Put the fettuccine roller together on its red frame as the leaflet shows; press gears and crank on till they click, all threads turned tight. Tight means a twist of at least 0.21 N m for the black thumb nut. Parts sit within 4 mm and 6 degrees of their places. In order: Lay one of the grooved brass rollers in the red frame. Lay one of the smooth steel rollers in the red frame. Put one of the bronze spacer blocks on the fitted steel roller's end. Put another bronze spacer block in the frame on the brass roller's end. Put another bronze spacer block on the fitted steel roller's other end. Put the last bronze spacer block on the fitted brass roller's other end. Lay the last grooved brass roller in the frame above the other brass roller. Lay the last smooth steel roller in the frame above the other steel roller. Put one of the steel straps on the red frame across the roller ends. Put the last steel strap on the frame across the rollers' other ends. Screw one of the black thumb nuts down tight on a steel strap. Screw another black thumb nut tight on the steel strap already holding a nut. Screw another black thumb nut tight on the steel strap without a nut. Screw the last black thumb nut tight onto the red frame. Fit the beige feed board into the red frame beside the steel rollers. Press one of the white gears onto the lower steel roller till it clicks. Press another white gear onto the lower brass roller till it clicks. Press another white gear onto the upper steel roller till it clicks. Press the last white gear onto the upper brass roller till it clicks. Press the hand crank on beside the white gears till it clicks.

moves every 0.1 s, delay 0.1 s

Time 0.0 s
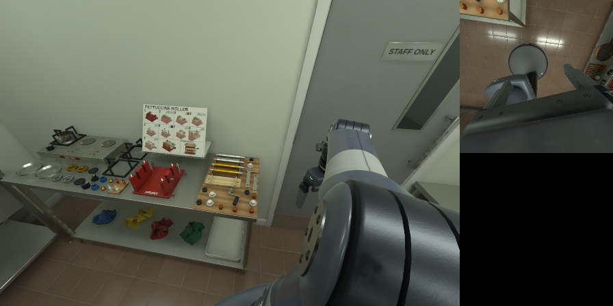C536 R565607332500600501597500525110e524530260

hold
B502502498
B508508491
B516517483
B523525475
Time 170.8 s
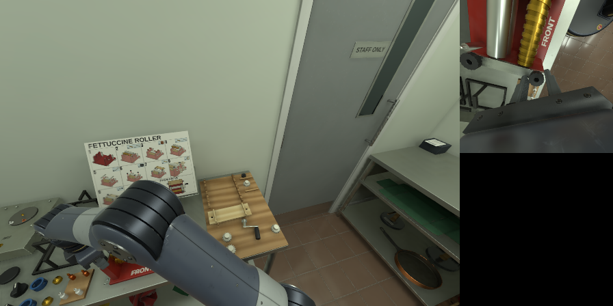C536 R392654307500600500588500453035e466557286

R501499500500440500500
R501499500499440500500
R501499500499440500500
R501500500500441500500
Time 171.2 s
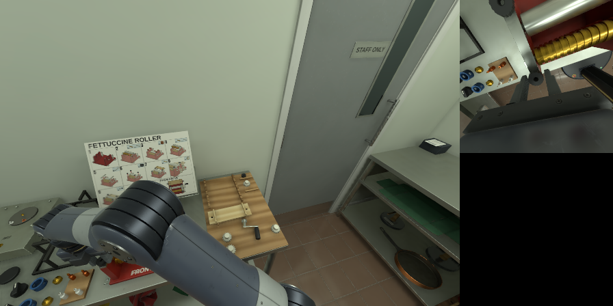C536 R392654307499600500592501540035e466557286

R501500500500441500500
R501499500500440500500
R501499500500440500500
R501499500500440500500
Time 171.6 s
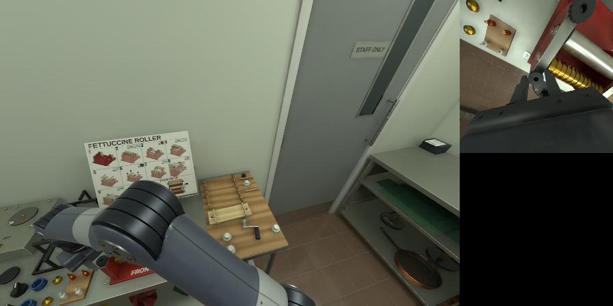C536 R392654307499600500526500597035e466557286

R501499499500441500500
R501499499500440500500
R501499500500440500500
R502499500500441500500
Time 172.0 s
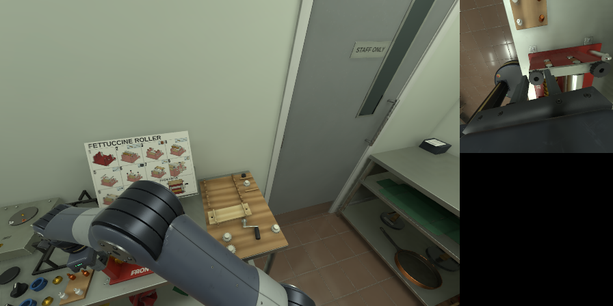C536 R392654307499600500441500581035e466557286

R502499500499440500500
R501499500500440500500
R501500500500440500500
R501500499500439500500
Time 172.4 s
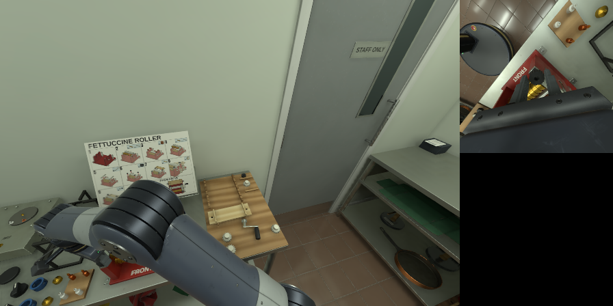C536 R392654307499600500400499505035e466557286

R501499500500440500500
R501499500500443500500
R501499500500453500500
R501499500500468500481
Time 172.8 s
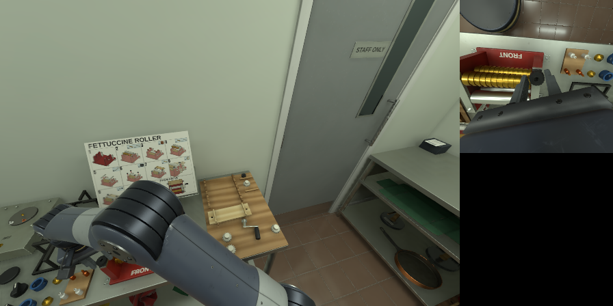C536 R392654307500600500432500427035e466557286

R501499500500493501500
R501499500500519501500
R502499500500540500500
R502499500500553500500
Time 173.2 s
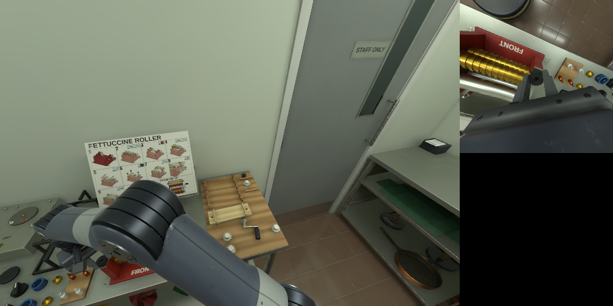C536 R392654307499600500430499429027e466557286

R502499500500558500500
R502499500500560500500
R502499500500559500500
R502499500500559500500
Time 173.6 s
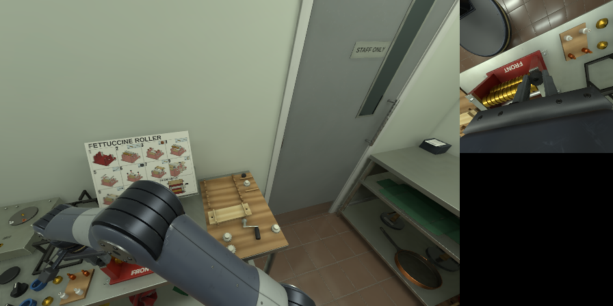C536 R392654307499600500400499507027e466557286

R502499500500559500500
R502499500500559500500
R502499500500559500500
R502499500500559500500
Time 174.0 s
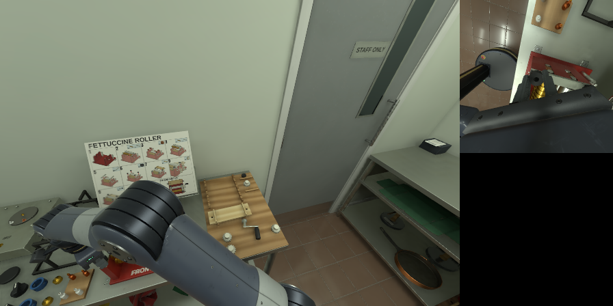C536 R392654307499600500442500581027e466558286

R502499500500560500500
R502499500500560500500
R502499500500559500500
R502499500500558500500
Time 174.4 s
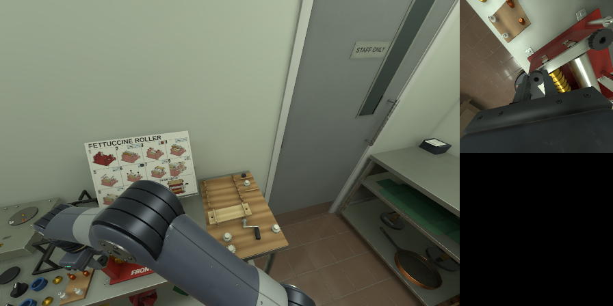C536 R392654307499600499526501597027e466558286

R502499500500559500500
R502499500501559500500
R502499500500560500500
R502499500500559500500
